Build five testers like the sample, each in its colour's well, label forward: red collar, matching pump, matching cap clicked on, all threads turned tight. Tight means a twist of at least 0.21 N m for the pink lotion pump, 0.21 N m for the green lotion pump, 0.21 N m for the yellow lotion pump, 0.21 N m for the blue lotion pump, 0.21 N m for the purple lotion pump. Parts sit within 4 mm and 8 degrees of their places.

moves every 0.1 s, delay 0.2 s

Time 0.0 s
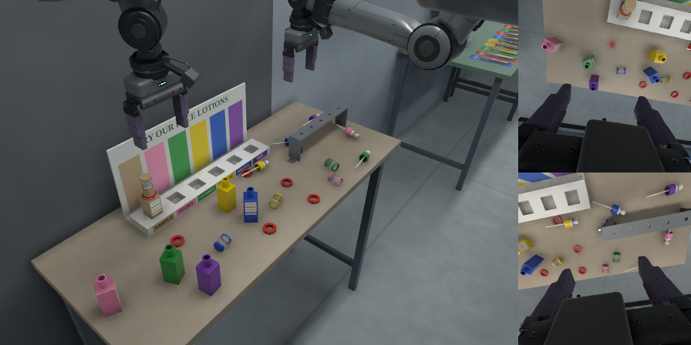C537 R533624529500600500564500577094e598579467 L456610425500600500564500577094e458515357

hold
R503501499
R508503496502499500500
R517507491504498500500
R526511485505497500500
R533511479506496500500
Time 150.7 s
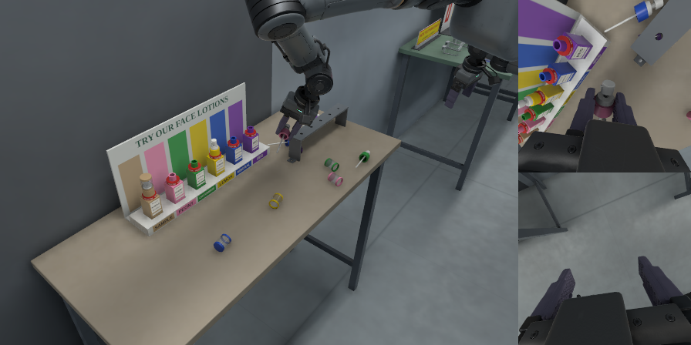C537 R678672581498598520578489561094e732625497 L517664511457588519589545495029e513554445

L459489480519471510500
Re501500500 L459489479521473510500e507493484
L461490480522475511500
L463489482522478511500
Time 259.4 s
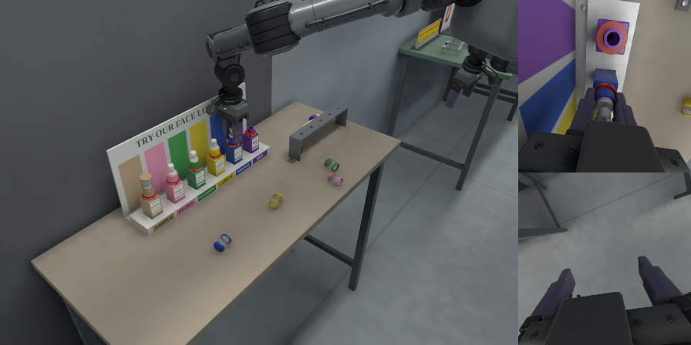C537 R678672581498598520578489561094e732625497 L484673517500600500555500416029e511568459

hold
L500500499499502500500
hold
L500500501
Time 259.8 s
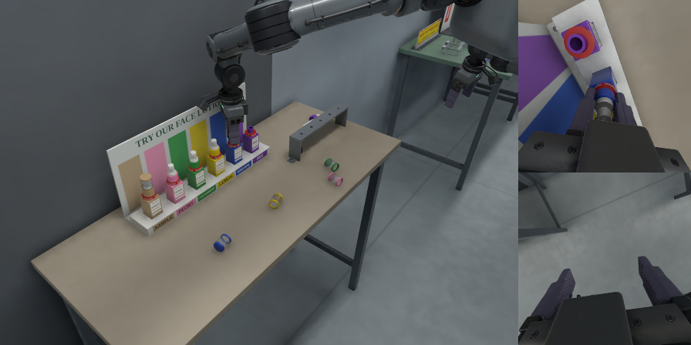C537 R678672581498598520578489561094e732625497 L484673517500600500529500404037e511568459

L500500501500497500500
L500500501500484501500
L500500500500469501500
L501500500500457500500e500498499
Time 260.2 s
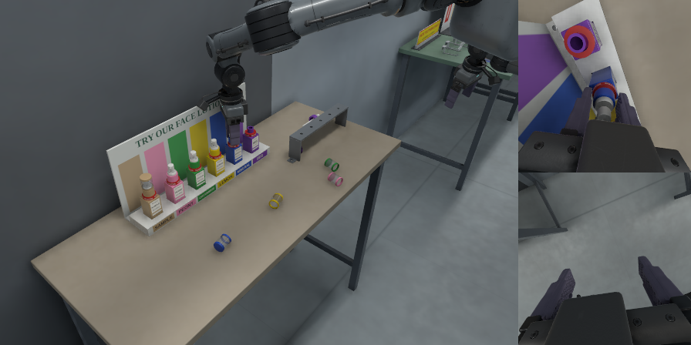C537 R678672581498598520578489561094e732625497 L484673517500600500538500408037e511568459

L500500500500448500500
L499500500500444500500
L500501499500444500500
L500500500500444500500
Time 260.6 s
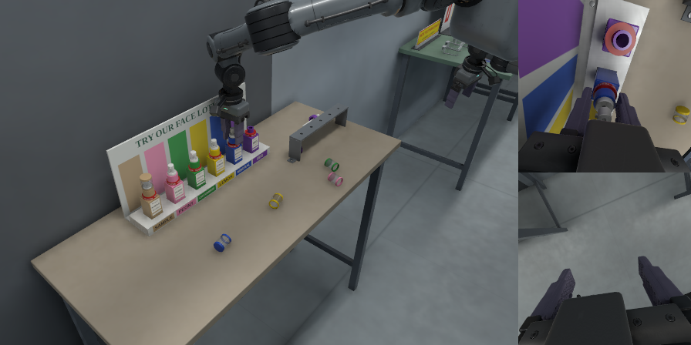C537 R678672581498598520578489561094e732625497 L484673517500600500591500458037e511569459

L500500500500444500500
L500500500500444500500
L500500500500444500500
L500500500500444500500
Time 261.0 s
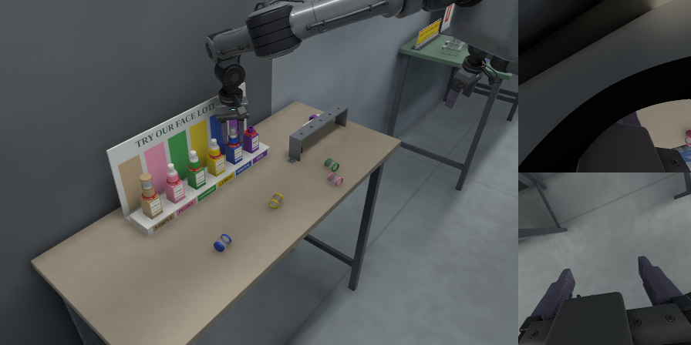C537 R678672581498598520578489561094e732625497 L484673517500600500591500541037e512570458

L500500500500444500500
L500500500500444500500
L500500500500447500479e500501500
L500500500500467500500
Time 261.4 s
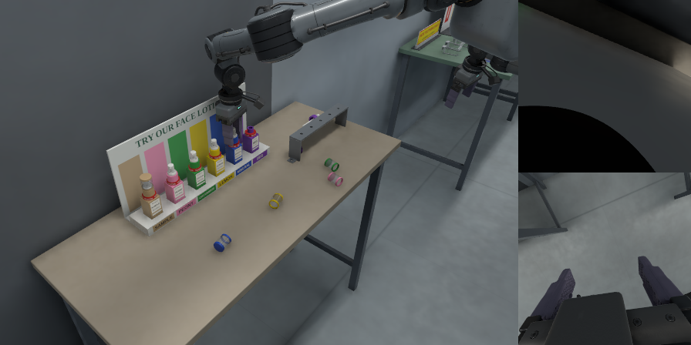C537 R678672581498598520578489561094e732625497 L484673517500600500530500596037e513572458

hold
hold
L501500500500500500500
hold
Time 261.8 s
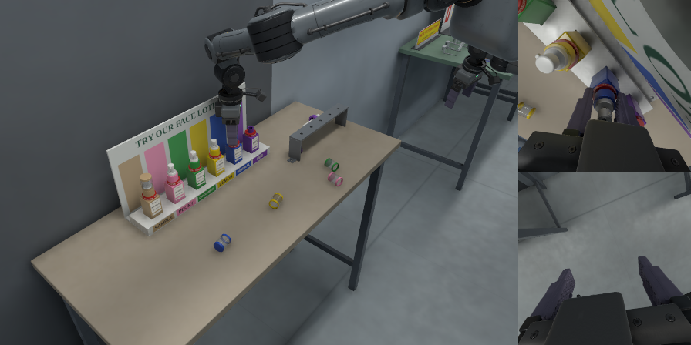C537 R678672581498598520578489561094e732625497 L484673517500600500501500600029e512572458

L500500500500503500500
L500500500500516500500
L500500500500530500500
L500500500500543500500
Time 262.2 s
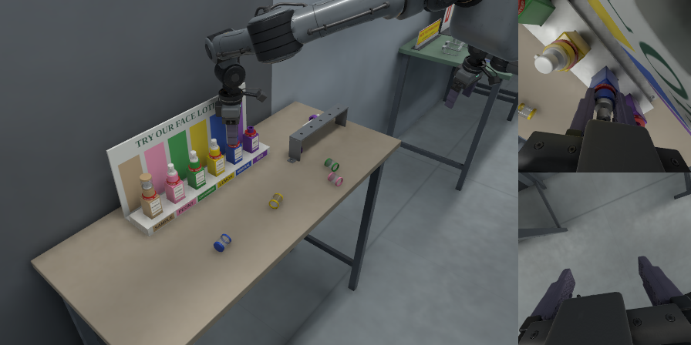C537 R678672581498598520578489561094e732625497 L484673517500600500511500599029e512572458

L500500500500552500500
L500500500500556500500
L501500500499556500500
L501500500499556500500
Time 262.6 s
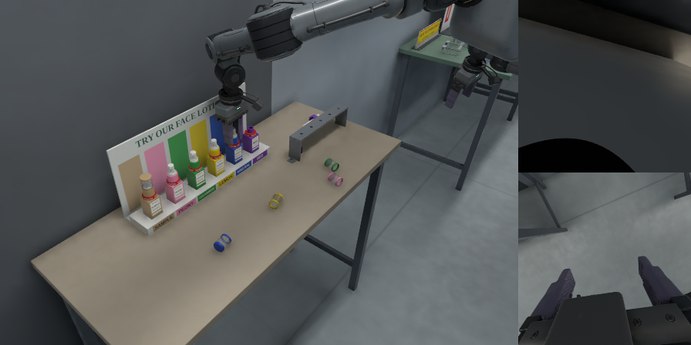C537 R678672581498598520578489561094e732625497 L484673517500600500575500566029e512570458

L500500499500556499500
L500500499500556499500
L500500499500556500500
L500500500499557500500
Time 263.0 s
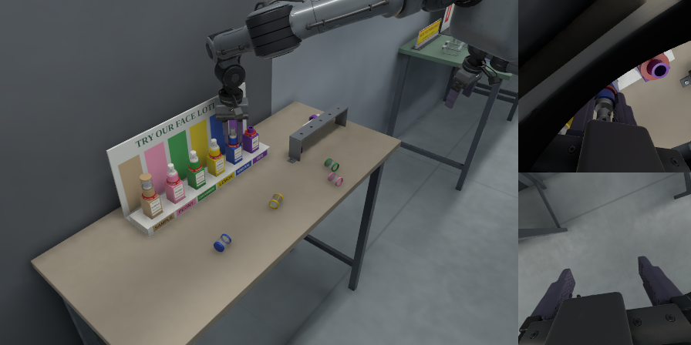C537 R678672581498598520578489561094e732625497 L484673517500600500599500487029e512569459

L500500500499556500500
L500500499500556500500
L500500499500553500510
L500500499500533500508
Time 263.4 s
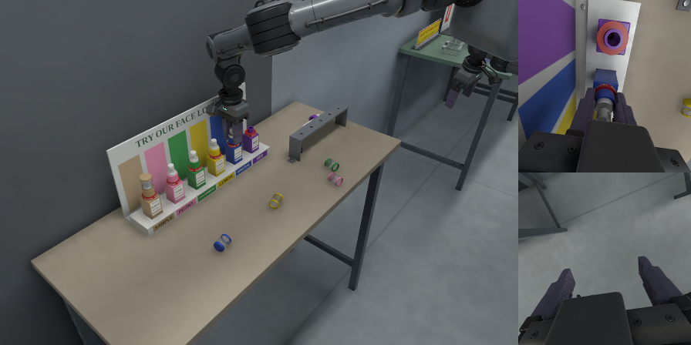C537 R678672581498598520578489561094e732625497 L484673517500600500555500417029e511568459

L500500499499511500500
hold
L501500501500497500500
L500500501500485500500
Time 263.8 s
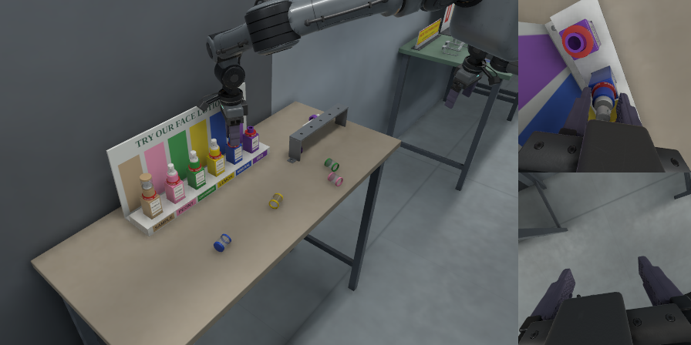C537 R678672581498598520578489561094e732625497 L484673517500600500529500404039e511568459

L500500500500470500500
L500500500500456500500
L500500500500448500500e500499500
L500500500500445500500
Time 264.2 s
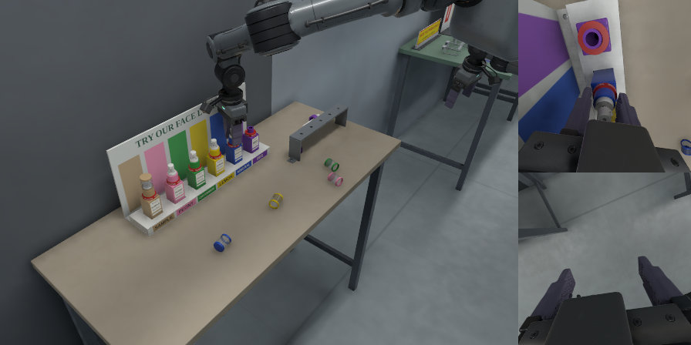C537 R678672581498598520578489561094e732625497 L484673517500600500566500424037e511569459

L500500500500444500500
L500501500500443500500
L500500500500443500500
L500499500500444500500
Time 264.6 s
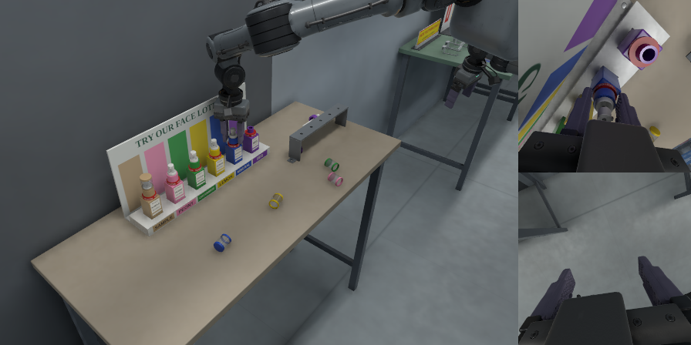C537 R678672581498598520578489561094e732625497 L484673517500600500600500499037e512569459

L500500500500444500500
L500500500500444500500
L500500500500444500500
L500500500500444500500
